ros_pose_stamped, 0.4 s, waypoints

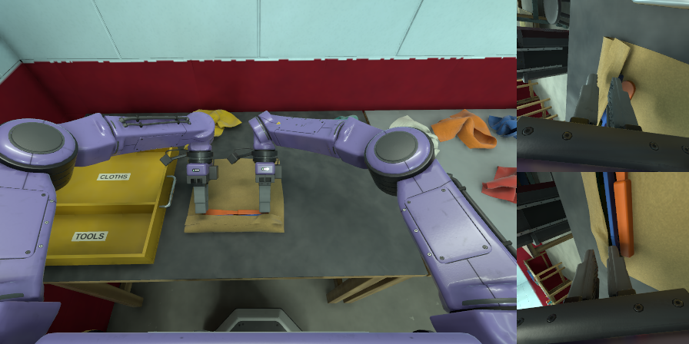R 426 -17 52, -74 0 -67, 67 0 -74, 16. L 424 154 50, -74 -1 -67, 67 1 -74, 16. Base. Head 0 54. Camera 123 0 638, 58 0 -81, 0 -100 0
right_pose: {position: {x: 0.4257, y: -0.0169, z: 0.0518}, orientation: {x: -0.646, y: -0.647, z: 0.287, w: 0.287}}
right_gripper: {position: 0.0161}
left_pose: {position: {x: 0.4237, y: 0.1542, z: 0.0500}, orientation: {x: -0.643, y: -0.650, z: 0.288, w: 0.286}}
left_gripper: {position: 0.0161}
base: {forward: 0.0000, left: 0.0000, turn_left: 0.000}
head: {pan: 0.000, tilt: 0.951}

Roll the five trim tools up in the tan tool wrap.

right_pose: {position: {x: 0.4476, y: -0.0169, z: 0.0557}, orientation: {x: -0.663, y: -0.664, z: 0.243, w: 0.245}}
right_gripper: {position: 0.0218}
left_pose: {position: {x: 0.4460, y: 0.1542, z: 0.0540}, orientation: {x: -0.660, y: -0.667, z: 0.245, w: 0.243}}
left_gripper: {position: 0.0191}
head: {pan: -0.003, tilt: 0.949}
